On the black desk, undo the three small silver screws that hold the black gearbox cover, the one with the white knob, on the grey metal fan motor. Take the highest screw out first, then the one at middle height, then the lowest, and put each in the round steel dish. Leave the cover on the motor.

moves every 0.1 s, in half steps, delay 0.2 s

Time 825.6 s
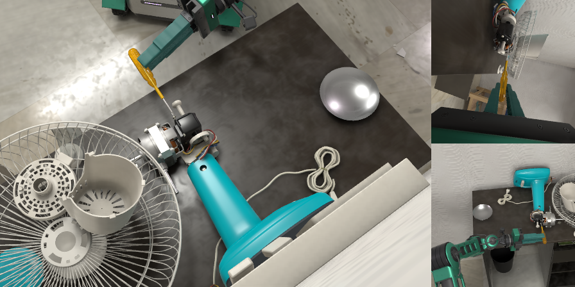C571 R460706363430533436480406474017e508615484

R502498502539510431500
R502496502539508431500
R502496502537508434500
R502498502536508438500
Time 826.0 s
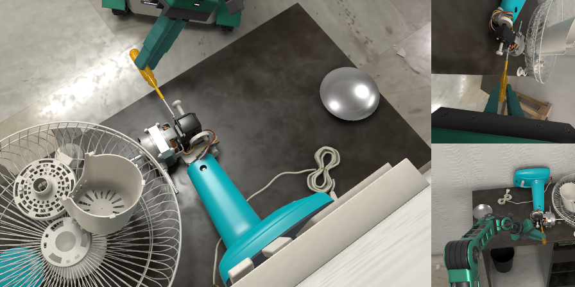C571 R460706363449573454442431456017e487599482

R499498504534508442500
R499500504532508444500
R500500502532508444500e366564418
R498502502534508444500
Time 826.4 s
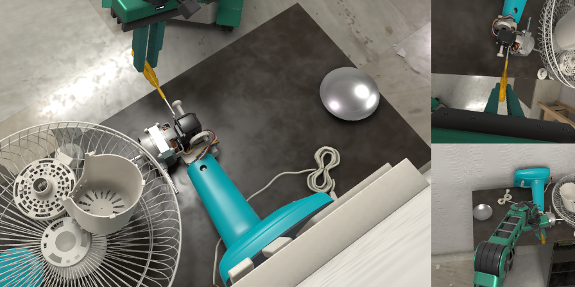C571 R461706363489598481417480448017e454595472

R499502504533508446500
R497502504534510442500
R499502504536512438500
R496500503537512434500
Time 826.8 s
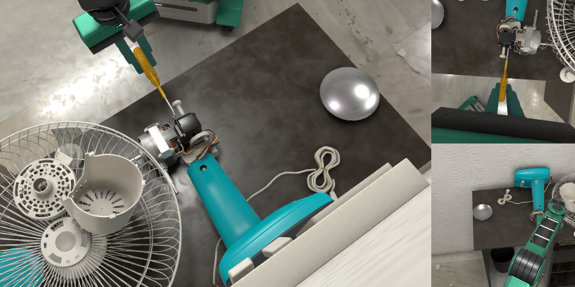C571 R462706363526596504415525453017e425609459

R497500504537510436500
R495502505537510436500
R501502508539510435500
R501502508539512433500
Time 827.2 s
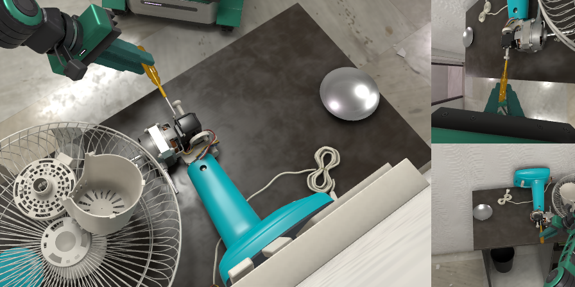C571 R462705363561576521430565469017e404633451

R503504510541510433500
R501502510539510437500
R503506510533508448500
R502502512523506465500
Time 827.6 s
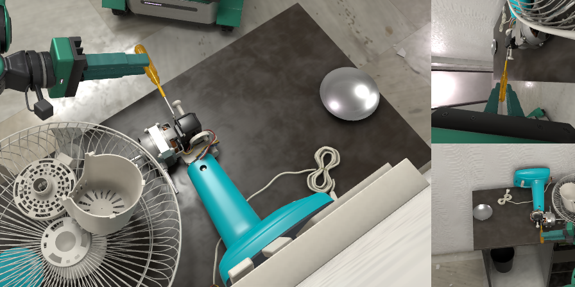C571 R462704363591528531472596497017e394676445

R505502511510502483500
R503500508503500494500
hold
R505496511
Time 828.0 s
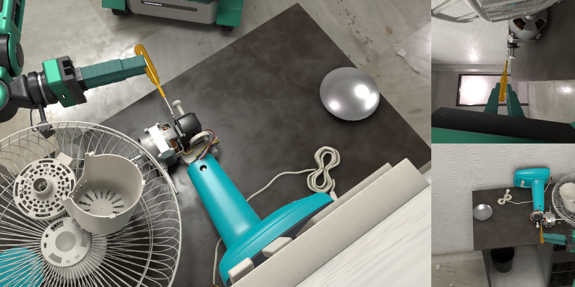C571 R461705363595504530492599511017e394686446

hold
R503496510
hold
R501496508500502500500
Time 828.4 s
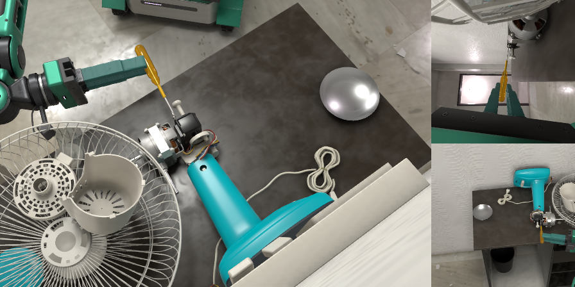C571 R462705363595503531493599511017e395686445

R499496506
hold
R505496507
R507496507
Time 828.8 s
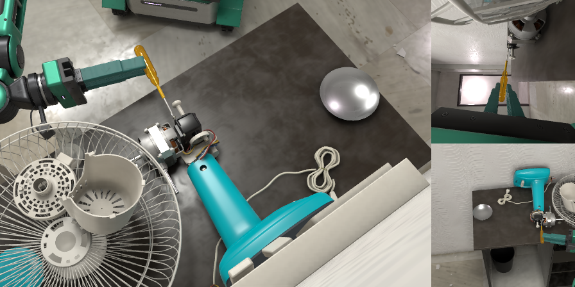C571 R461705363595504530493599511017e395686445

R507496507
R505496511500500498500
hold
hold
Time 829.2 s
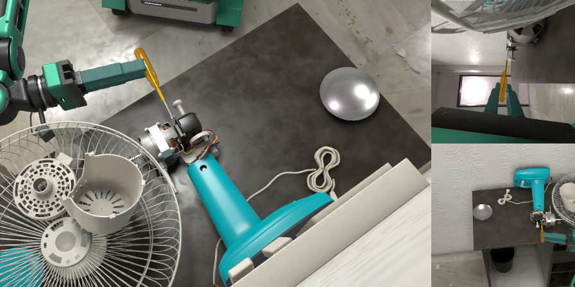C571 R462706362596504529493599512017e397686444

hold
R500494518
R497494524
R499494522
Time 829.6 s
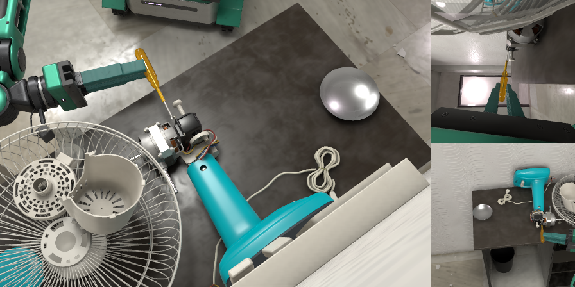C571 R462706362596503529493599512017e397687444

R504494515500502500500
R505494509
R503496504
hold
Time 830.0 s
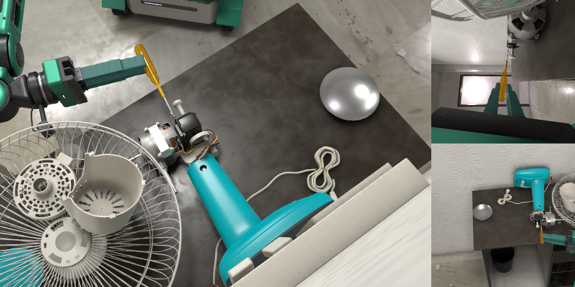C571 R461705364596503529494599512017e391686447

hold
hold
R503496508498500500500
R501494506
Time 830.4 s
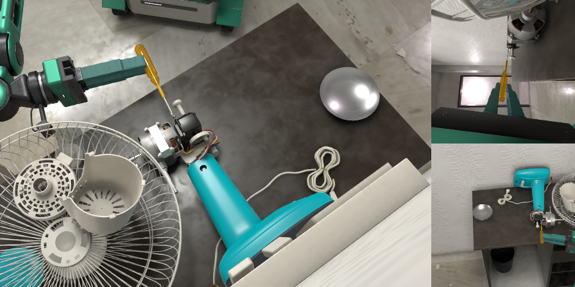C571 R462705364596503529493599512017e392686447

hold
R503496504500498500500
R505498505
R507498505
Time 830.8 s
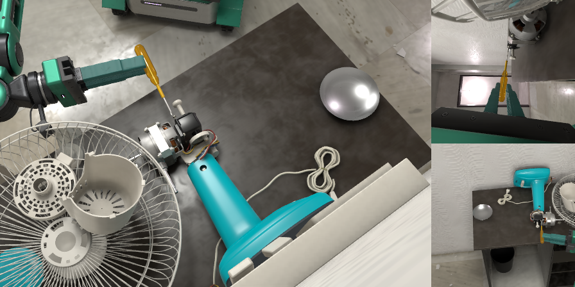C571 R461705363596503529493599511017e394686446

hold
R507496511
hold
hold
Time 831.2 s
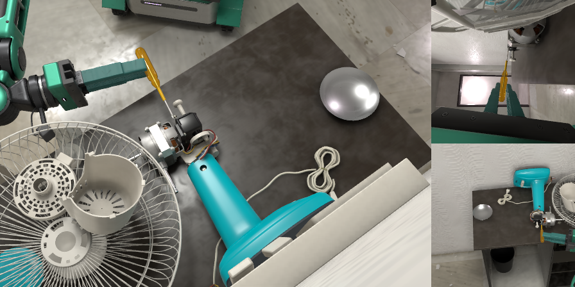C571 R462705362596503529494599511017e396687445

R500494518
R497494522
R499494520
R504496515
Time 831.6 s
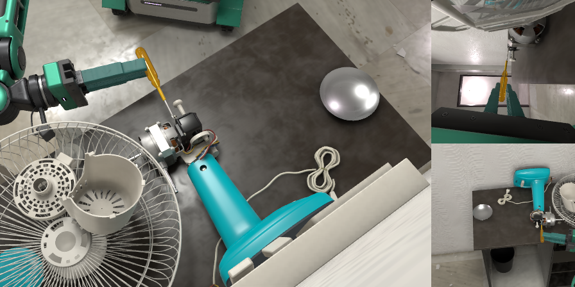C571 R461705363596503529494599511017e393686446

R503496508
hold
R505496507
hold
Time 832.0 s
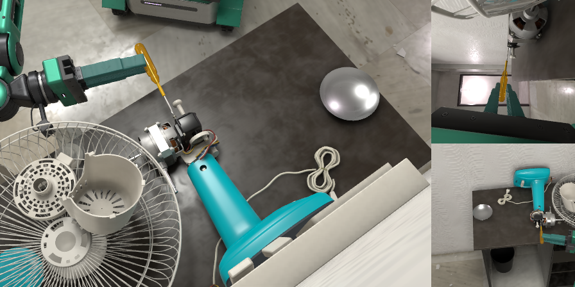C571 R462705364595503530493599511017e393686446

hold
hold
R501498508
R499498506
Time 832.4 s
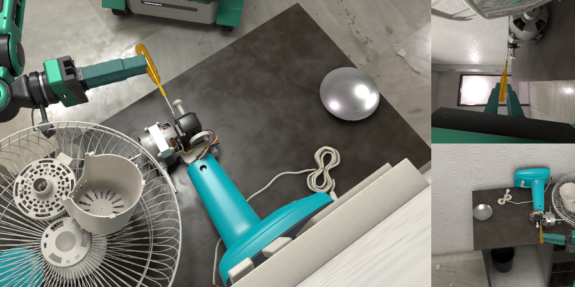C571 R462705364595503530493599511017e393686446

hold
R503496506
R505496505
R507496505
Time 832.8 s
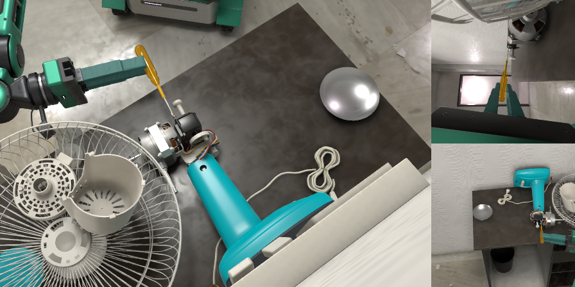C571 R462705363595503530493599511017e394686446

hold
hold
hold
R503496506492498511500
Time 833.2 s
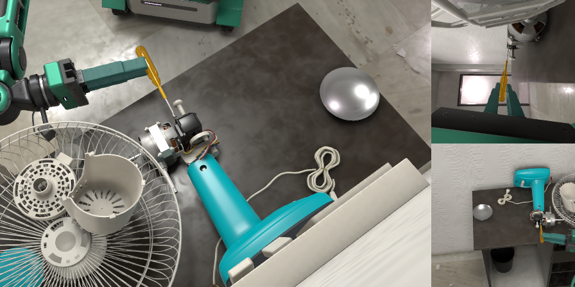C571 R462705363595503530493599511017e396686445

R503496504482498526500
R506496503474498543500
R504496503467494554500
R504496501464494560500
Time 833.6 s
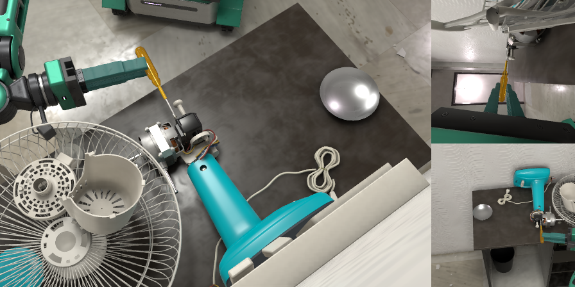C571 R462706363593517532481598504017e396676444

R504496499461494563500
R504498499459492563500
R503498496462490562500
R503498496462490562500
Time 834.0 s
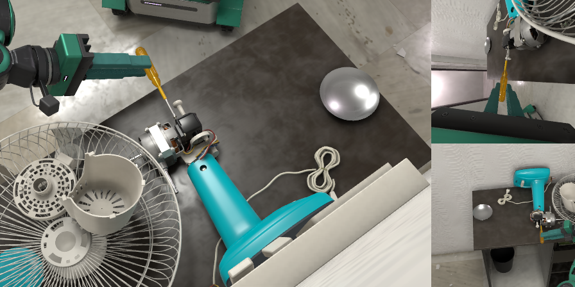C571 R462706363574561527442579479017e400644448

R503498496462492562500
R504496497462492562500
R503496496462490558500
R503496496462490560500e656430543
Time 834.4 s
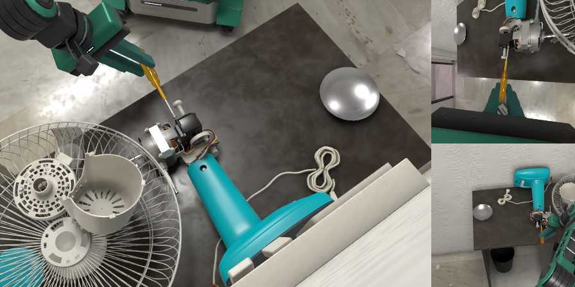C571 R462707363543589513420545461017e416619454

R503494494462490562500e650452544
R501494496464488560500e640478537
R503492496464488560500e639496532
R503494496464488560500
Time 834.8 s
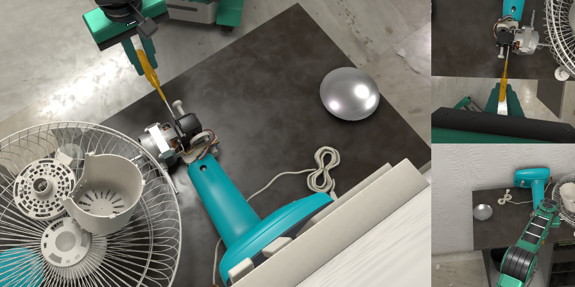C571 R461707362497599488414491450017e455597470

R502494498462486560500
R504494499462486562500
R504492499463488564500
R504494499464488562500
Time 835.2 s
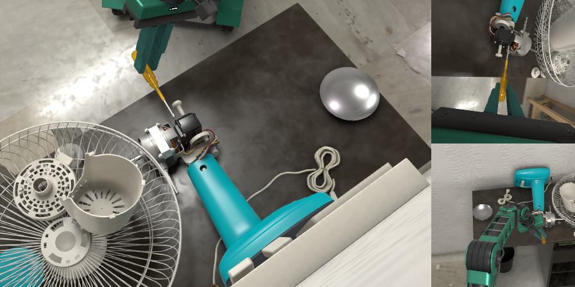C571 R461707362463587466428451452017e475596478

R504496499464488562500
R504496499465488564500
R506496499465488564500
R504496499471490555500
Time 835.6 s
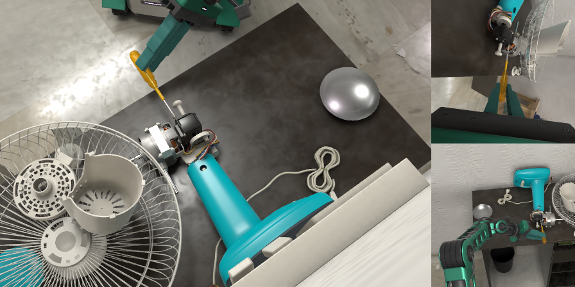C571 R461706362433546442466411469017e507615482

R504496499478492542500
R504496499489494525500
R504498499496496512500
hold
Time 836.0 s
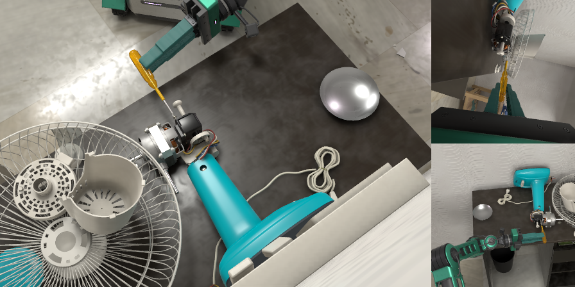C571 R461706362426508433501401487017e522638482

hold
R504500503
R499500510
R491502523505496495500
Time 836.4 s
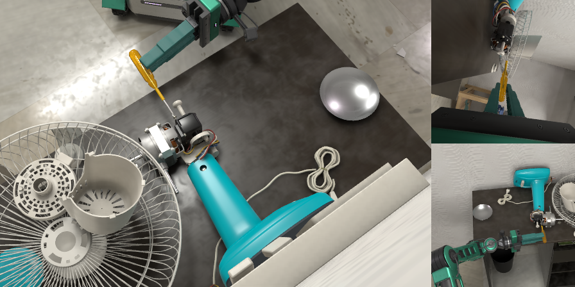C571 R461705362426506433503401488017e522639482

R485502534510496489500
R483498540517496478500
R487500541525496467500
R498494534532494460500
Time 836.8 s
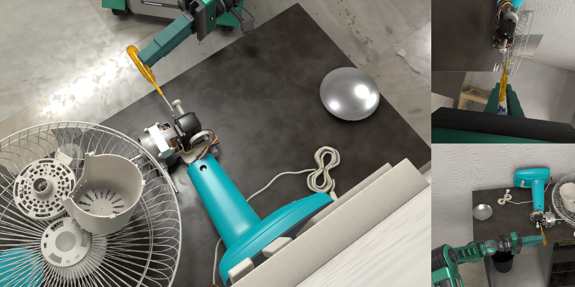C571 R459706365428510431500401485017e520632484

R513496522536494456500
R518492515537494452500
R525492509537492452500
R534494502534492454500
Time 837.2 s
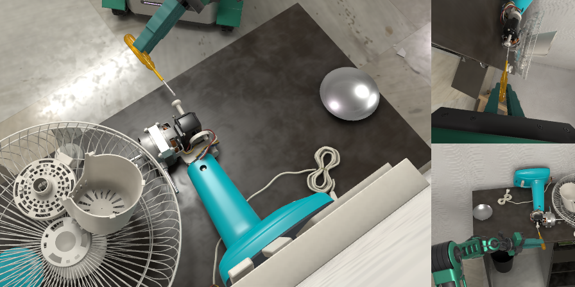C571 R459706372440547435472412461017e498599491

R545498494534492458500
R561504480529494462500
R575508466525494465500
R587516455524494469500
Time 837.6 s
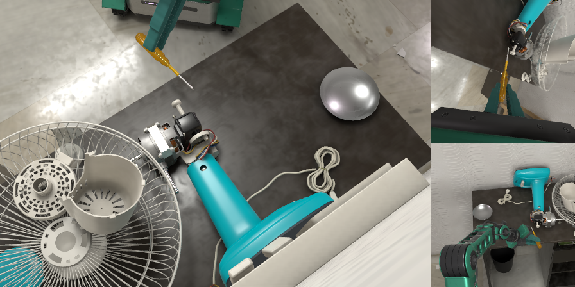C571 R467706372463577448451437440017e481588491

R591518452522496471500
R595518450522496471500
R597520450520494470500
R600522449520494470500
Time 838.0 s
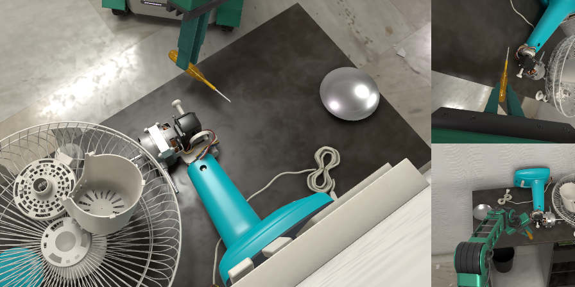C571 R483708364481590461442457430017e477594482

R597522450520496472500
R591522453520496472500
R584524459518496474500
R565528468515498480500
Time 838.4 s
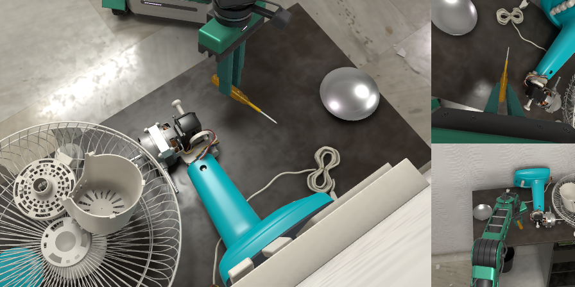C571 R504712353501597475439481423017e474608466

R543532481510500485500
R521532493
R506530501
R501524504
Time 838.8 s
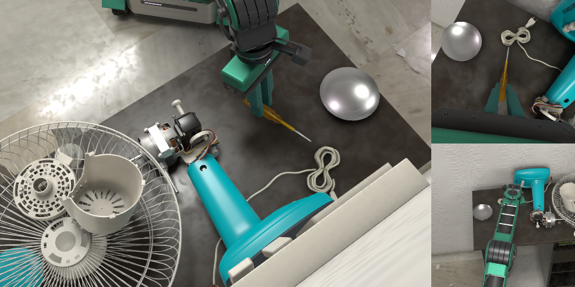C571 R519718346515598487439499421017e472629452

R499516504500500500519
hold
hold
hold
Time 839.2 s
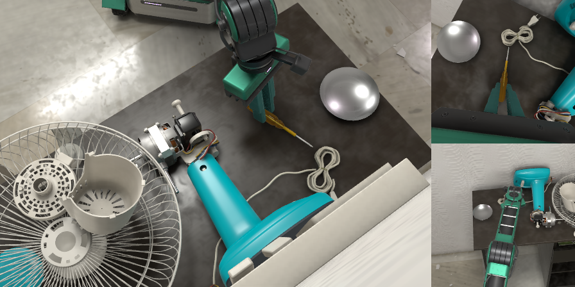C571 R520722345516598487439500421018e472632451

hold
hold
hold
hold
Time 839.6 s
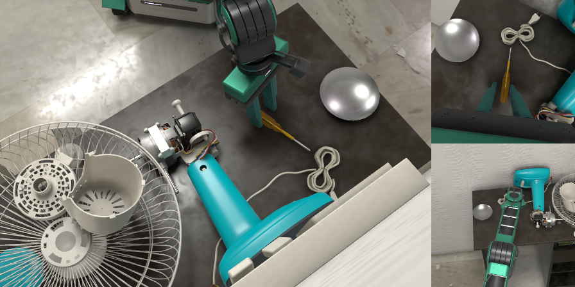C571 R519724345516598487439500421036e471632451

hold
R499484504
R499466506
R495442505
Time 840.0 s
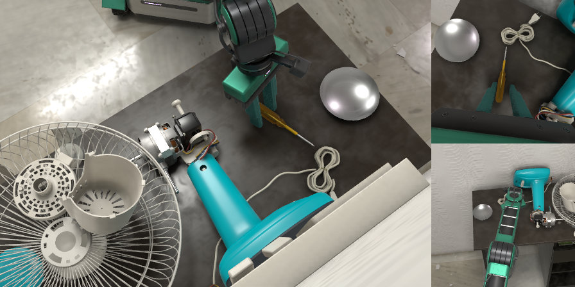C571 R519723345516598487439500421036e471631451

R487428504500502500477
R463430503502508498500
R437440504504514497500
R409454500507520495500
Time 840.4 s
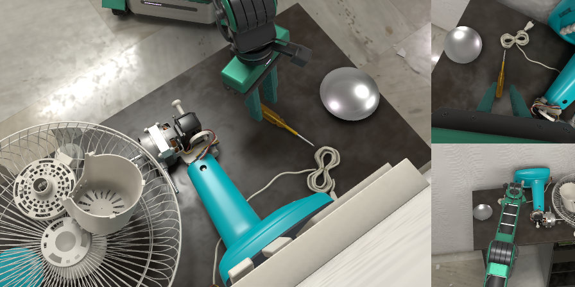C571 R518713345516598487438500421036e470628452

R389464497509524495500
R379470496511526495500
R383472497511526495500
R388474495509526495500
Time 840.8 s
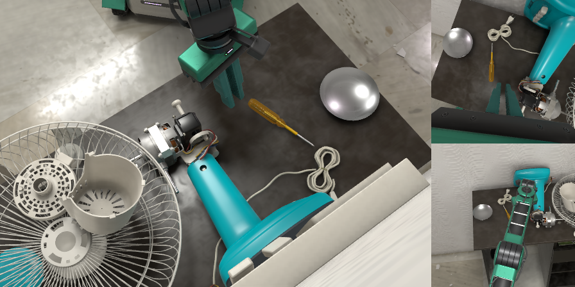C571 R497702344518598489427506432013e456620452

R404484497507522495500
R438504498504514497500
R464520497504510499500
R490534499
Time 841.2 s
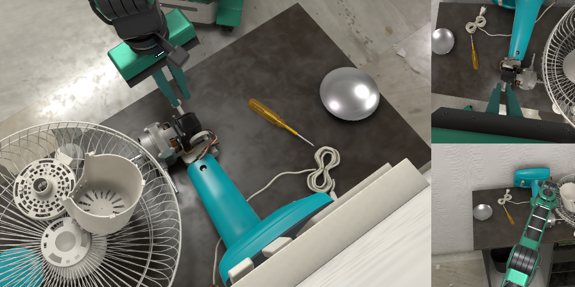C571 R475698342520598492416512447013e444620451

R500534500
R508528501
R506520501
hold
